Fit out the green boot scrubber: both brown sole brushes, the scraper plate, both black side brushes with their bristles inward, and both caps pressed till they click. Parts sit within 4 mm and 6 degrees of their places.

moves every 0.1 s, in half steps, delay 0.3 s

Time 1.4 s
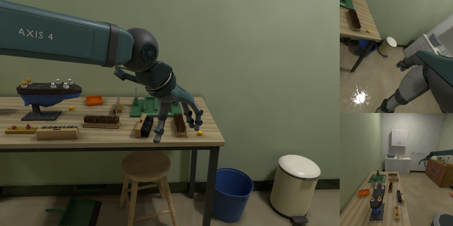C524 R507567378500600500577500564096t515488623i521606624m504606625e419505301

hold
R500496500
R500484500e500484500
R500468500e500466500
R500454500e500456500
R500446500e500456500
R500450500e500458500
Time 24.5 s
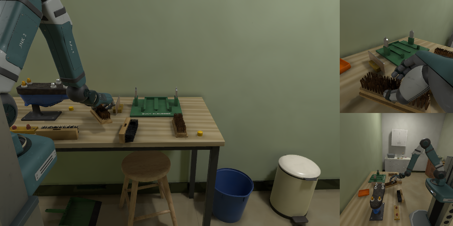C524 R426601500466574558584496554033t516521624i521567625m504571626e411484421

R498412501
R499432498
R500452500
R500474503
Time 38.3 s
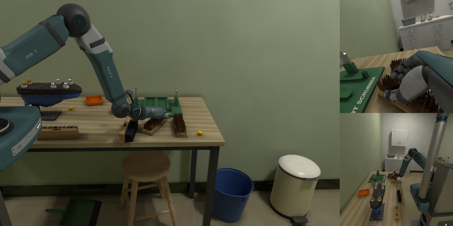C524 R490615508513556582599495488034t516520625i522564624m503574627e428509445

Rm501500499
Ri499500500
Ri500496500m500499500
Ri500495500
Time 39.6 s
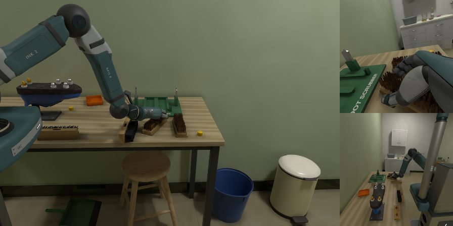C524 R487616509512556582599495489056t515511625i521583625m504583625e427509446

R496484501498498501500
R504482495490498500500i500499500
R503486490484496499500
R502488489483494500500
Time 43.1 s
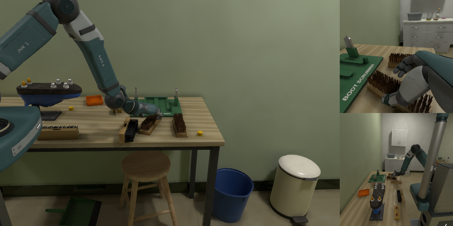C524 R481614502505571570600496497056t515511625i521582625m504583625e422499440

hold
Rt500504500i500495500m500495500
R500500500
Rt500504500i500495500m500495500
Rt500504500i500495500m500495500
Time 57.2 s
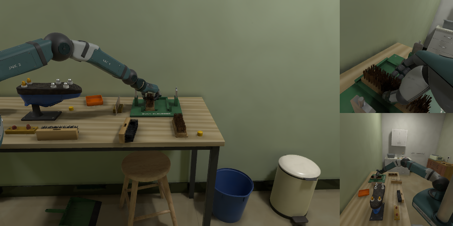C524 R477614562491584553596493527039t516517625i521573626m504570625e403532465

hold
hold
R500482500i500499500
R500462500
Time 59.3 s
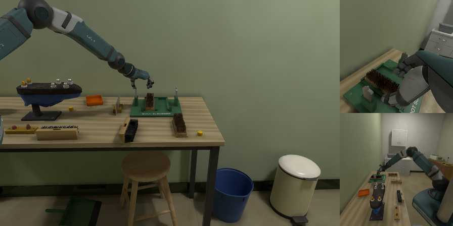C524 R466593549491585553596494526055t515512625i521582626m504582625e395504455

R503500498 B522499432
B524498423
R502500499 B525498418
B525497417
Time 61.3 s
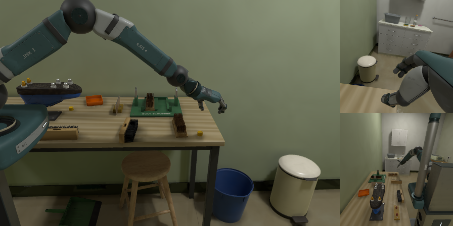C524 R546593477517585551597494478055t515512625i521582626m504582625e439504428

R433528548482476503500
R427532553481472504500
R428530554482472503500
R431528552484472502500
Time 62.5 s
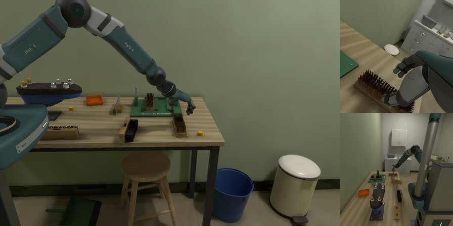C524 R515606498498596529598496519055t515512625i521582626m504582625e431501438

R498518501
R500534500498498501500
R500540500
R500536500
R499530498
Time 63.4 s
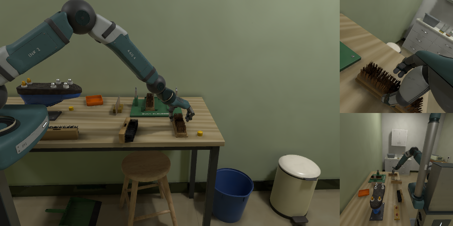C524 R515616498497596529598497520055t515512625i521582626m504582625e435507440

Rt500506500i500495500m500495500
hold
Ri500495500m500495500
Rt500504500i500495500m500495500
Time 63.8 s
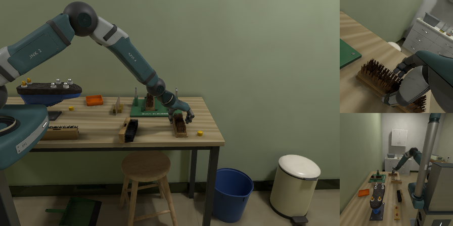C524 R515617498497596529598497520055t515512625i521582626m504582625e435508441

Rt499504500i500495500m500495500
Rt499504500i500494500m500495500
Rt500504500i501500500m500495500
Rt500499500i500501500m500495500
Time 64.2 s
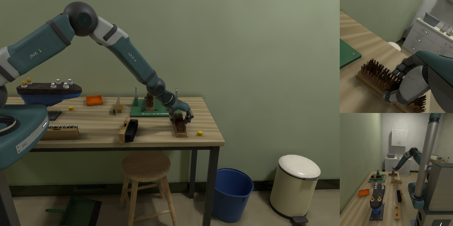C524 R515617498497596529598497520042t516518625i521576626m504575625e435508441

Rt500502499i500497499m501500500
Rt500506499i500494499m500500499
hold
Ri500496500
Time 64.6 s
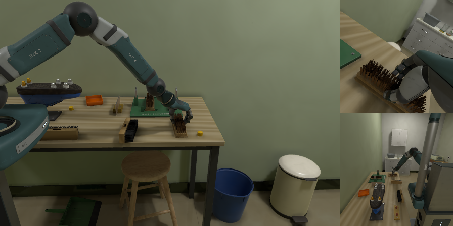C524 R515617498497596529598497520038t515519625i521574626m504571626e435508441

Rm500499500
hold
hold
R500500497506506501500
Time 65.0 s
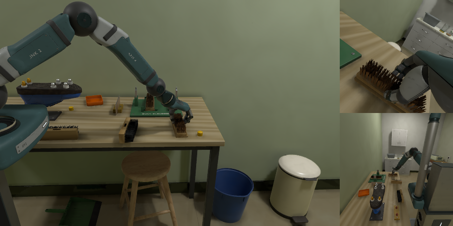C524 R515617498497596529598497520037t515520624i521573626m504572625e435508441

R499502496513514500500
R499502496520520503500
R499502496522522503500
R499502496524522502500
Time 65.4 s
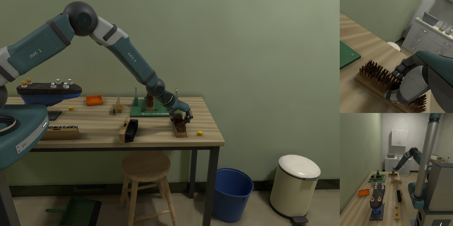C524 R515617498498594533599496515037t514520624i521572626m504572625e435507440

R499502496526522501500t503505499
R499502496524520499500
R498504494524518499500
R498502497522514499500
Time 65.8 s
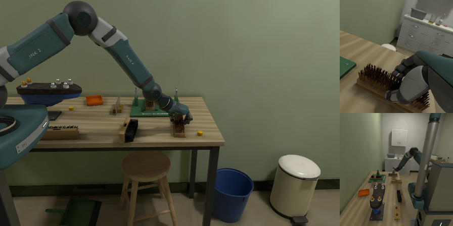C524 R515617498503588547600497501036t513521624i521572626m504572625e435507440

R498500497516510498500
R499500498509506498500
hold
hold
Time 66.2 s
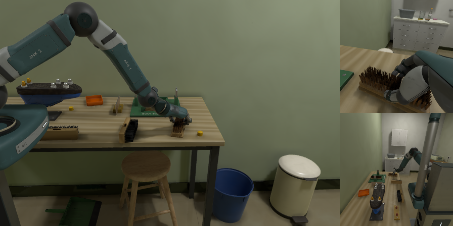C524 R515617498510580560599497488036t515521624i521572626m504572625e436508440

hold
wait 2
R500498500
hold
hold
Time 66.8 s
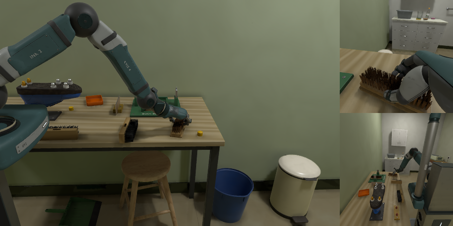C524 R515618498511578561599497486037t515521624i521572626m504572625e436508440

hold
R500484500t501508499i499494498m500497499
R500468503t501511498i499492498
R490458513497496500500m500497499
R475460526496490501500
R457476545491484502500
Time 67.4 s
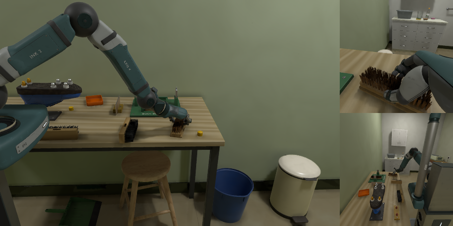C524 R515616498511578561599497486036t515521624i521572626m504572625e435507440

R445494559488478501500
R439504566487476500500
R444504562489478498500
R455502549492482499500
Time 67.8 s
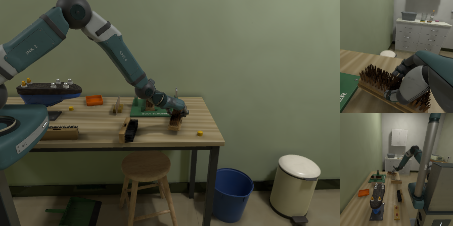C524 R510609503507580559600497493036t515521624i521572625m504571625e430502440

R468502534493488500500
R482500519
R493498508500498500500
hold
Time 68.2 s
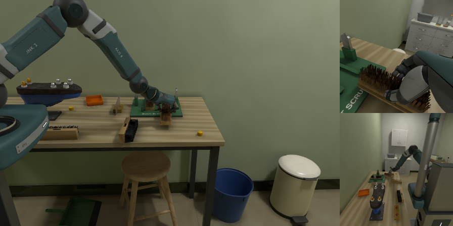C524 R498610515499585553600496509036t515521624i521572625m504571625e426502445

hold
R501506502497498500500
R504512505494496499500
R504514509494494499500
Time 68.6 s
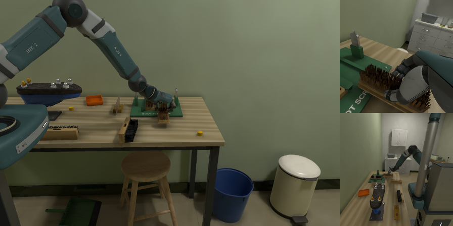C524 R496610517497586552599497512036t515521624i521572625m504571625e425502446

R504514512494494499500
R503508518
R501502522500496500500
R501498524500496500500
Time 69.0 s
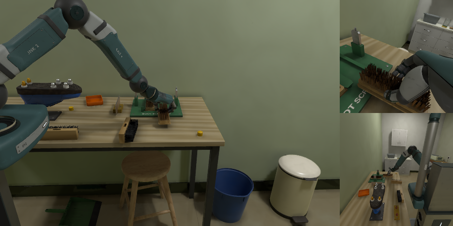C524 R497613518496587549599497515036t515521624i521572625m504571625e426503447

R500498523
hold
hold
R500498500
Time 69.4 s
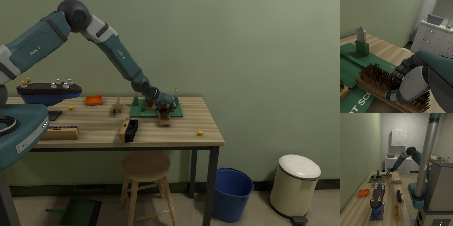C524 R497614523494588547598497518036t515521624i521572625m504571625e427506450

hold
R500500503502500499500
R497500512507502500500
R494502525513506500500
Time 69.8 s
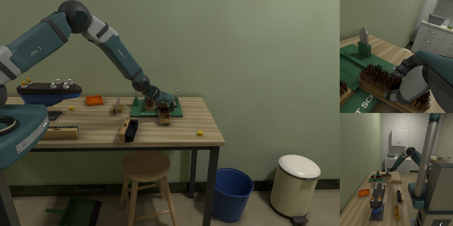C524 R497614524494588547598497518036t515521624i521572625m504571625e427507450

R492502536517506502500
R491502544517506502500
R492500556517504502500
R494502565514500502500
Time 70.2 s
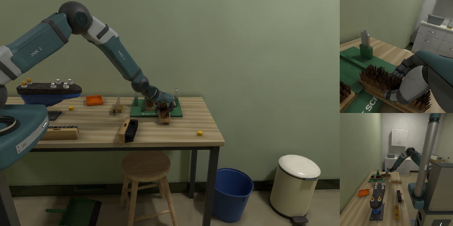C524 R496614527495585552599496516036t515521624i521572625m504571625e427508452

R495500569511498502500
R494500572510496500500
R493502578508496501500
R493500573508496501500
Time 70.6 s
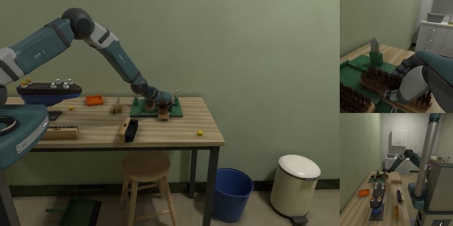C524 R495614539495579561599496513035t515521624i520572625m504571624e426513456

R495498556508498501500
R497500542507498500500
R495498534506498501500t500511498i501492498m500498500
R495498526
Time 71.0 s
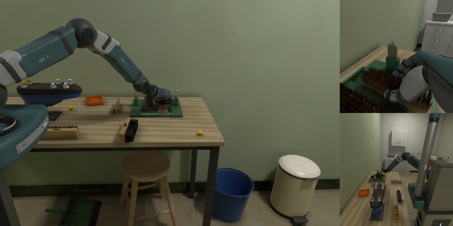C524 R494614554493575566599496515035t515521624i520572625m504571624e426521462

R496498515
R498498507
hold
hold
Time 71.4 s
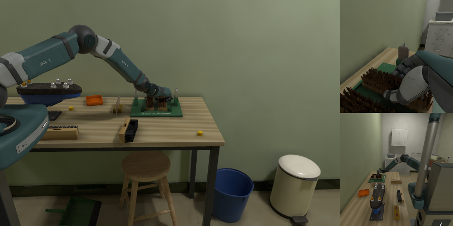C524 R493614562492573568599496516035t515521624i521572625m504571624e426526465

Rt500506499i500496499m500499500
Rt500501500i500501500m500500501
Rt500498500i500502500m500502500
Rt500496500i500504500m500504500
Rt500494500i500506500m500507500
Ri500506500
Rt500497500i500503500
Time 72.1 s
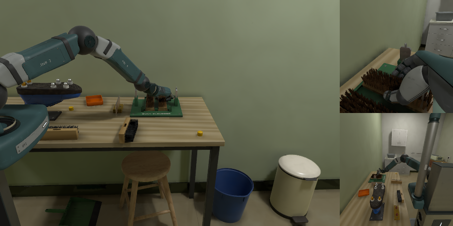C524 R493614563492573568599496516039t515519624i521574625m504572625e425526466

hold
Rm501501500
hold
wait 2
R500480500
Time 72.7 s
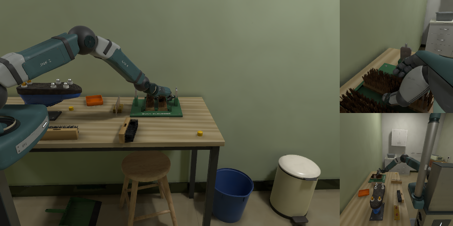C524 R493614563491572568599496516050t515514624i521579625m504579625e425526466

R502456499
R506432491500502500500
R514422482501504502500t500506500i500494500m500495500
R527418470502508503500t500512500i500488500m500489500
R536426461504512505500t500512500i500488500m500489500
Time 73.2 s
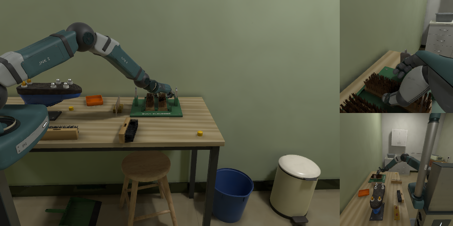C524 R493608563492572568599496516051t515514624i521579625m504579625e425523465

R532440463502510503500t500511500i500489500m500488500
R524458475501506502500t500505500i500495500m500495500
R512478486501504502500t500503500i500496500m500496500
Rt500499500i500499500m499500500
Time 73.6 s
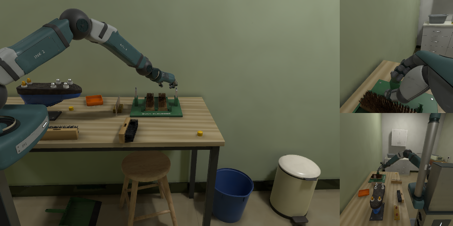C524 R499592556495571570600498510029t515524624i521568625m504569625e424513459

R502500499t500504499i500497499m500498500
Rt500503500i500499500m500499500
Rt500503500i500498500
Rt501506498i500496499m500498499 B494500500
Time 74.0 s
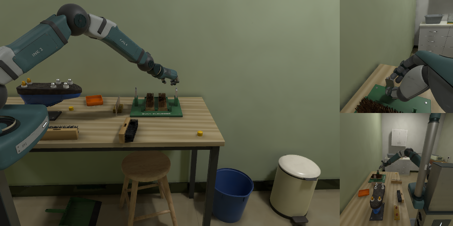C524 R501588554496570571600499507020t515528624i521563625m504564625e423509456

Rt500500501i500501500m500499500 B482500501
Rt500499500m500500501 B469500501
Rm500501501 B458500502
Rt500499500 B449500502
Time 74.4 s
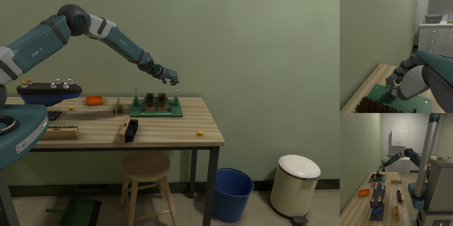C524 R499588554495570571600499507012t516534623i521560625m504562625e421509456

B442500502
B436500502
B434500503
B435500503
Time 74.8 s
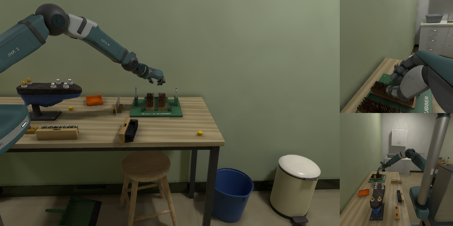C524 R481588554495570571600499508016t515531624i521563625m504563626e406509456

B439500503
B444500502
B452500502
B462500502
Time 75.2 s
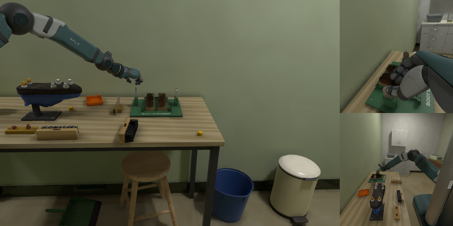C524 R452588553495570571600499508017t515531624i521563625m504563626e378509455

B474500502
B486500501
hold
hold
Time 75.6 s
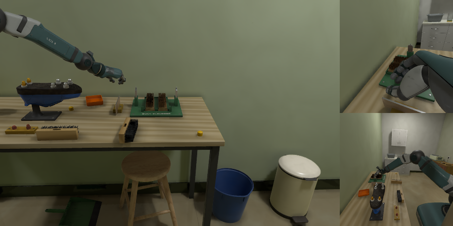C524 R432588553495570571600499509017t515531624i521563625m504563626e357509454

hold
hold
R500502500
R506518495
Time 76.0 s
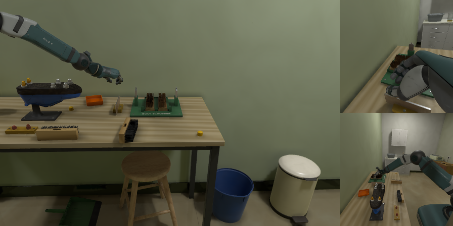C524 R430588553494570571600499509017t515531624i521563625m504563626e354509454

R511536492500502500500
R516550491501504502500
R517556490501504502500
R514550489
